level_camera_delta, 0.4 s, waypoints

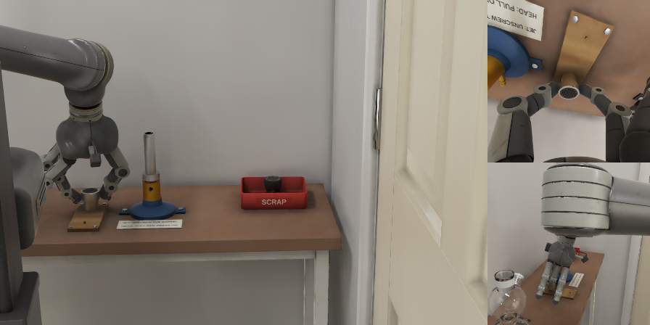R -304 527 1468, -8 95 30, -96 0 -27, 33, tips 0 -29 176, 30 125 157, 0 27 178, -30 121 160. Camera 570, 0 31 95, 100 1 0

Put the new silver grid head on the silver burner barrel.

R500489500500500500480t500533485i500488509m500450472r500490507
